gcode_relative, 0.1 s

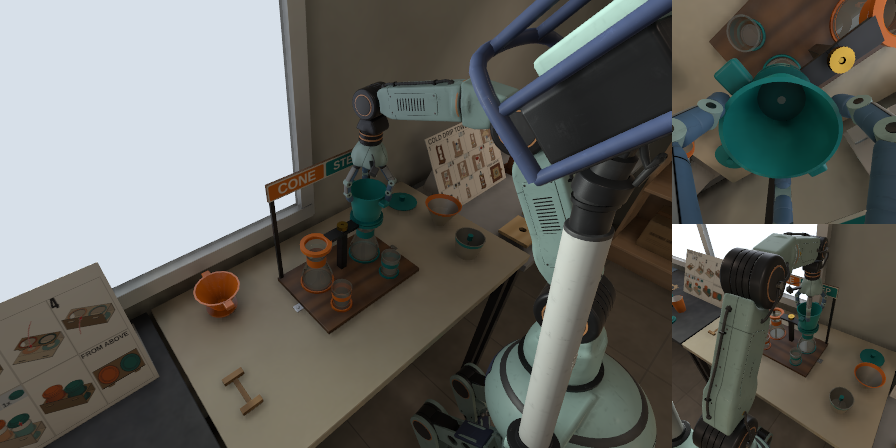R 501 59 249, 1 0 -100, 92 39 1, 97, tips 0 -61 147, 48 26 147, -47 26 146. Base. Camera -103 675 841, 59 -49 -64, -64 -77 0

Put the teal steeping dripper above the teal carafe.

G91 G1 X0.2 Y0.3 Z-0.8 A0.0 B0.0 C0.0 S81.9
